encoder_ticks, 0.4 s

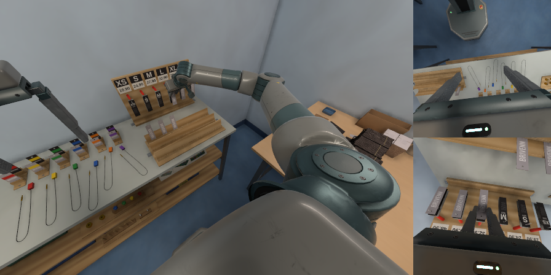R joints 75 48 -75 94 -133 64 -129, 824 -325 180, 71 0 -71, 1 100 0, 27. L joints 117 35 -87 116 -62 96 -97, 473 131 372, 0 0 -100, 0 100 0, 128. Torso joints 706. Base. Camera 119 -47 620, 53 -39 -75, -60 -80 0
2906,2589,1197,3113,531,2773,586,27,3377,2446,1056,3369,1339,3144,947,128,706,0,0,2048

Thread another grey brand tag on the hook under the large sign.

2907,2584,1197,3103,531,2769,582,24,3377,2446,1056,3369,1340,3144,947,128,706,0,0,2048
